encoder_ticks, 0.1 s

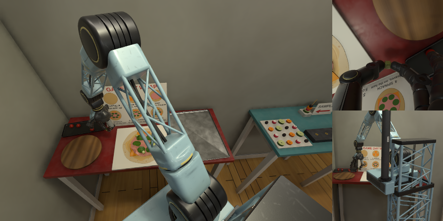R joints -4 38 5 105 -5 36 -17, 714 87 73, 1 0 -100, 88 47 2, 11, tips 0 -18 175, 30 96 176, 0 16 178, -30 95 176. Torso joints 586. Base. Camera 5 154 840, 56 -43 -71, -60 -80 0
2007,2484,2106,3238,1990,2462,1858,11,0,-18,175,30,96,176,0,16,178,-30,95,176,586,0,0,2048

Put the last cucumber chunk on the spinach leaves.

2023,2435,2107,3332,1989,2417,1849,0,0,-10,173,30,95,176,0,4,173,-30,95,177,586,0,0,2048
